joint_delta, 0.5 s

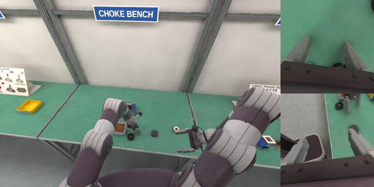R joints 50 43 2 130 50 55 0, 294 -251 226, 17 77 -62, 98 -17 5, 94. L joints -18 79 -6 85 51 17 80, 516 -9 23, 11 -27 -96, -93 -37 -1, 78. Torso joints 768. Base. Camera 25 -8 889, 72 -5 -69, -7 -100 0

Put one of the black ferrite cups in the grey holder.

R500500500500500500500500 L502393533602591474438500 B500500500
